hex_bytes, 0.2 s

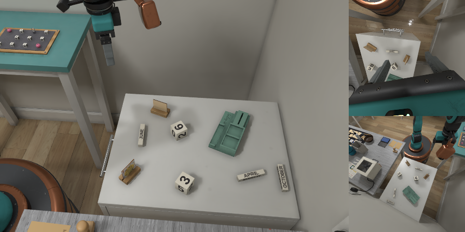R -181 504 649, -1 100 0, -26 0 97, 93. Camera 1475, 0 77 63, 100 0 0

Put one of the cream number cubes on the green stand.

6BF70793D80B8D878E279
